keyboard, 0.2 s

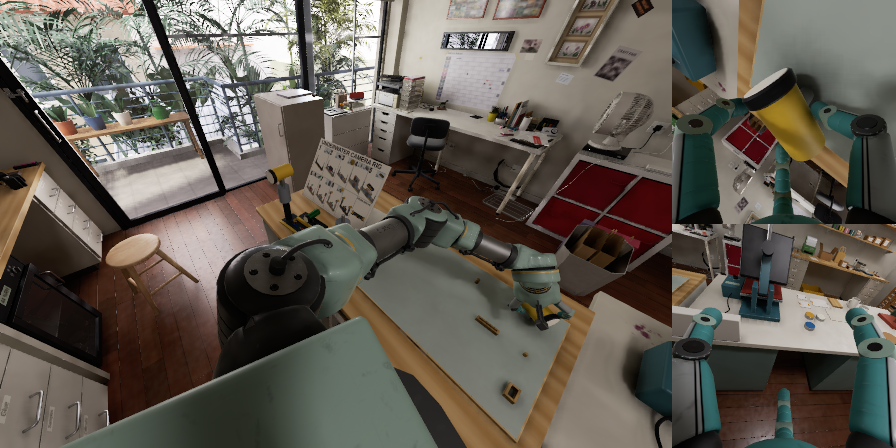R 443 393 -483, 83 29 47, 41 26 -88, 142, tips 0 -82 147, 71 41 147, -71 41 147. L 575 597 333, 58 81 9, -80 58 -12, 73, tips 0 43 147, 44 -26 147, -32 -21 148. Base. Head 66 41. Camera 672, 0 66 75, 100 0 0

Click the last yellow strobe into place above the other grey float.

L> x25 thumb 0 -15 -3 index -17 10 -2 middle 5 3 -4
